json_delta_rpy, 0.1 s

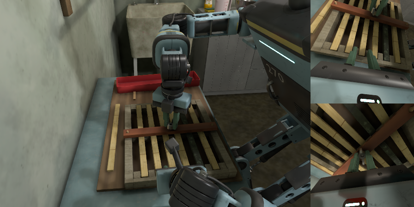R 472 0 74, 0 -1 -100, -84 54 0, 20. L 494 168 53, 0 -77 -64, -100 0 0, 31. Base. Camera 583 540 539, -9 -82 -57, -99 12 -1

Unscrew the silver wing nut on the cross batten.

{"right": {"grip": 0.00}}
